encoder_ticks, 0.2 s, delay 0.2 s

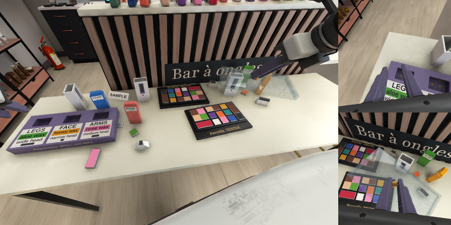R joints 106 101 -77 128 -93 86 31, 397 -448 194, 56 -6 -83, -9 -100 1, 15. L joints 102 64 -99 107 -116 69 60, 591 352 117, 60 12 -79, 20 -98 0, 35. Torso joints 262. Base. Camera 144 -28 429, 62 -24 -75, -35 -94 0
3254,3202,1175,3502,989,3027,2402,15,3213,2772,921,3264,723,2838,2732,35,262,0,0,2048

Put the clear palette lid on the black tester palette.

3191,3182,1130,3588,1003,2891,2335,8,3213,2772,921,3265,723,2838,2732,35,262,0,0,2048
